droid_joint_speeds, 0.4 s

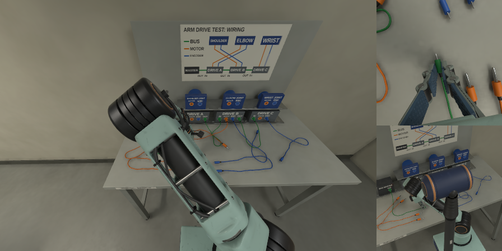R joints -58 49 -44 105 21 46 99, 468 119 23, -1 -31 -95, -100 2 0, 12. Torso joints 321. Base. Camera 3 139 663, 74 3 -67, 4 -100 0

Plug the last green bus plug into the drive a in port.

[-0.04, -0.19, -0.10, -0.12, -0.16, 0.24, -0.07, 1.00, 0.000, 0.000, 0.000, 0.000]
